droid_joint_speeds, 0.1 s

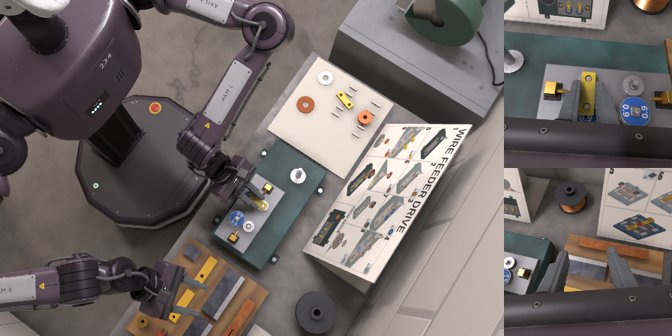R joints 60 77 -54 124 -56 -21 -71, 541 -251 219, 69 21 -69, 30 -95 0, 47. L joints 97 12 -116 109 -69 -46 7, 511 18 87, 71 0 -71, 0 -100 0, 17. Torso joints 724. Base. Camera 633 -167 1401, -13 18 -97, 82 57 0

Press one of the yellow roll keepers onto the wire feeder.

[0.00, -0.01, 0.00, -0.02, 0.00, 0.00, -0.01, 0.57, 0.00, 0.00, 0.00, -0.01, 0.01, 0.01, -0.02, 0.93, -0.001, 0.000, 0.000, 0.00]
